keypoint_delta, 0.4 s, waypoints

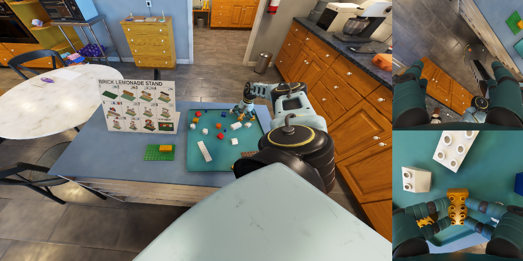R 301 632 599, 0 100 0, -85 0 53, 20, tips 19 -18 109, 19 18 109, -19 18 109, -19 -18 109. L -465 81 -81, 0 100 0, 75 0 66, 112, tips 19 66 131, 19 -66 131, -19 -66 131, -19 66 131. Base. Head -41 52. Camera 646, 0 79 61, 100 0 0

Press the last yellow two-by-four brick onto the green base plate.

R492477496486500510511500494t500504498i500491495m500492495r500508495 L500500500500500500500500500 B500500500 E501500
